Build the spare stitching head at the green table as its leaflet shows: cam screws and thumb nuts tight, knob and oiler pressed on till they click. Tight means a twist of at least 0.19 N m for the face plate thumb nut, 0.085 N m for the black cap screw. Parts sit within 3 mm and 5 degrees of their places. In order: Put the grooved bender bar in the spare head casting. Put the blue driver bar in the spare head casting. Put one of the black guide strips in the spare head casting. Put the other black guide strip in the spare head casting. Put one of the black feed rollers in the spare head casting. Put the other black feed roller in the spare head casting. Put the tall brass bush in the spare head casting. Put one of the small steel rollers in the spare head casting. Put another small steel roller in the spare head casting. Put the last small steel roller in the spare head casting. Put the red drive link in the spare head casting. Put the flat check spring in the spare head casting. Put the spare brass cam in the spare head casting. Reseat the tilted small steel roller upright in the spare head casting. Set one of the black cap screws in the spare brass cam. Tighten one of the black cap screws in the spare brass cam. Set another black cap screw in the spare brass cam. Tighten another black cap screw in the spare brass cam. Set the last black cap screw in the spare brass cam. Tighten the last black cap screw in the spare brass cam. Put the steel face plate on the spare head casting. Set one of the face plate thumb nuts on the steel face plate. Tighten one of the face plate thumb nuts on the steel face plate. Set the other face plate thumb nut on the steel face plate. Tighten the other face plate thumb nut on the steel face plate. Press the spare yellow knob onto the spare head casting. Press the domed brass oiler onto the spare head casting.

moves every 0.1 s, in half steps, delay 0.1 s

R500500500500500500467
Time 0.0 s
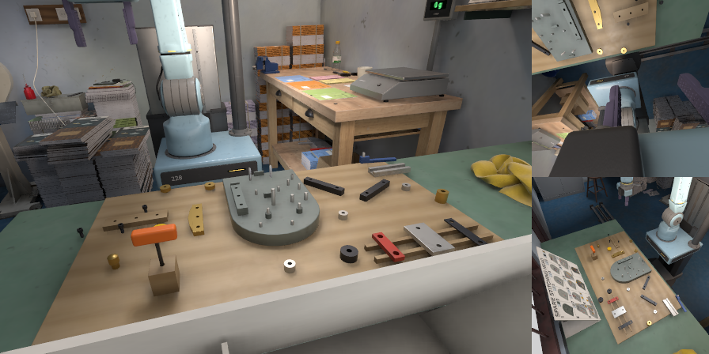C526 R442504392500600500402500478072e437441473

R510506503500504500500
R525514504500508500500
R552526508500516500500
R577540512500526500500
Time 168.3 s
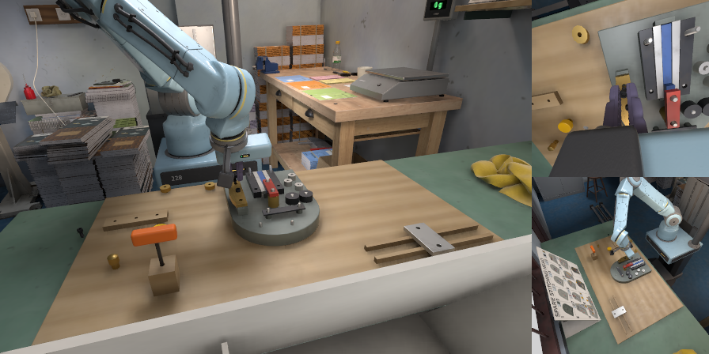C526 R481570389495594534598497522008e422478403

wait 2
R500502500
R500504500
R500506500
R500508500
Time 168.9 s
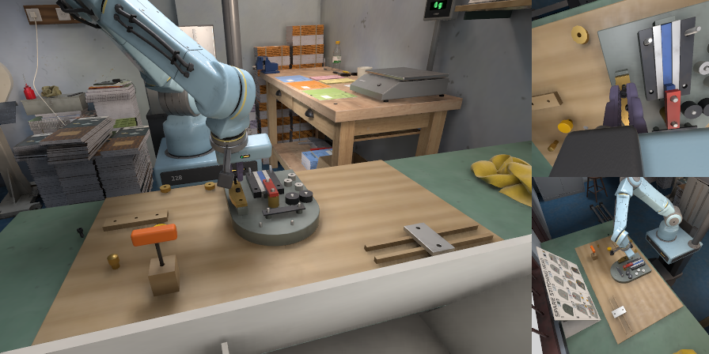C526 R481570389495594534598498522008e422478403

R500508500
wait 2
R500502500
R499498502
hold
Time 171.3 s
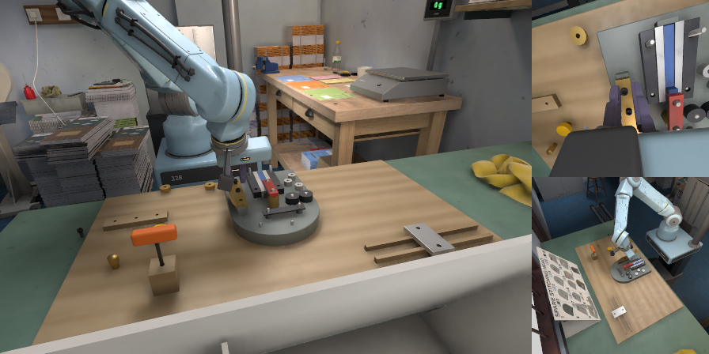C526 R481572390495594534598498522014e423479403

R498500499483500498500
R499498497473500496500
R500498496467500495500e496464534
R501498498467500495500
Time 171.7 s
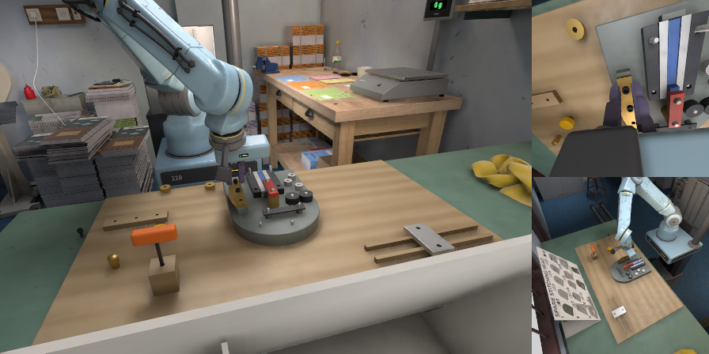C526 R480572389497598520598499522014e422475406

R501498498469498496500
R501498498478498496500
R502498501490500497500
hold
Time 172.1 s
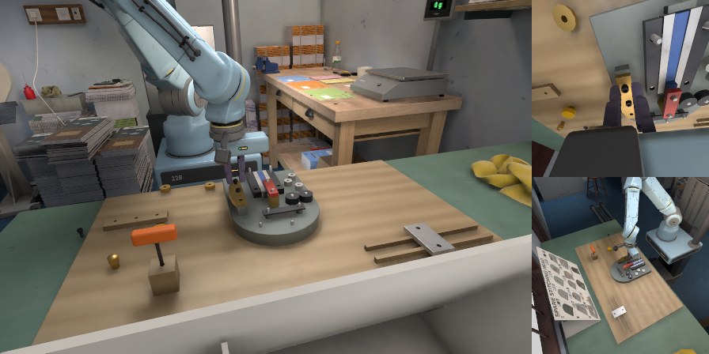C526 R481571389500600501597500523014e423468413

R500500500
hold
hold
R502500501500500500485
hold
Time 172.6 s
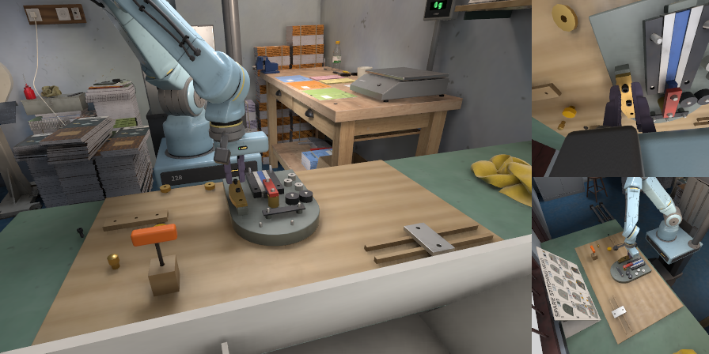C526 R481571389500600500597500523014e424467414

R502502501
R500502500
hold
hold
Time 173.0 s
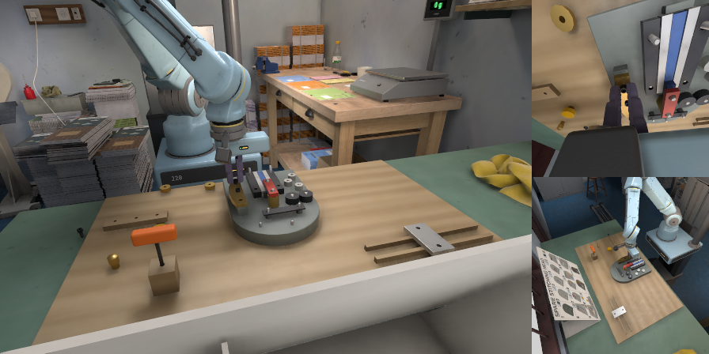C526 R481571389500600500597500523009e424467414

R500502500499528502500
R501502503499558502500
R501502503500582500500
R501502503500598500500
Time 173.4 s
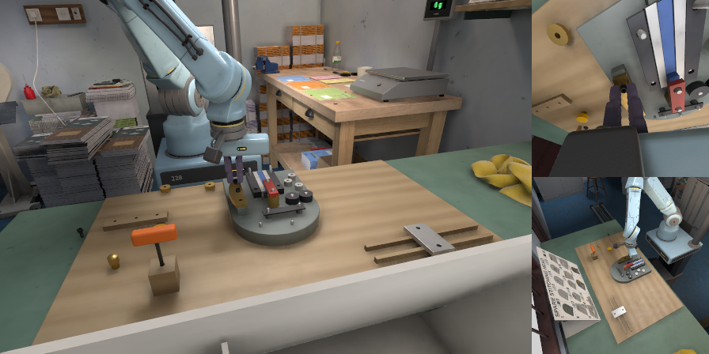C526 R481571389500600500600500494008e426466415

R501502503500606500500
R504502502500608500500e528486516
R504502502500610500500
R504502502500610500500
